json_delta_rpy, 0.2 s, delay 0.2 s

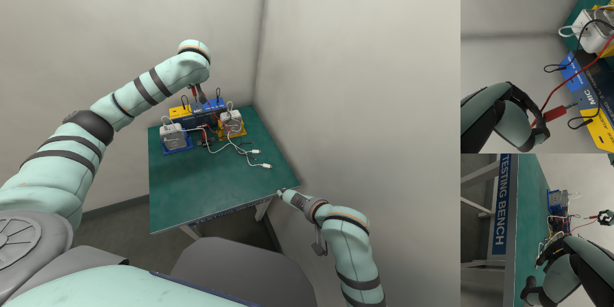R 353 -109 861, 49 -12 -86, 36 93 7, 12, tips 15 22 91, 15 57 92, 5 36 62. L 606 283 1049, 18 70 -69, -94 34 9, 0, tips 15 -31 92, 16 -44 92, 5 -38 53. Base. Head 14 49. Camera 121 20 1380, 56 16 -81, 24 -97 -2

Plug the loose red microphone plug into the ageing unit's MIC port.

{"left": {"position": {"x": 0.3, "y": -0.4, "z": 0.0}, "thumb": {"thumb_x": -0.9, "thumb_y": 1.3, "thumb_z": 1.3}, "index": {"index_x": -0.9, "index_y": -1.5, "index_z": 1.3}}}
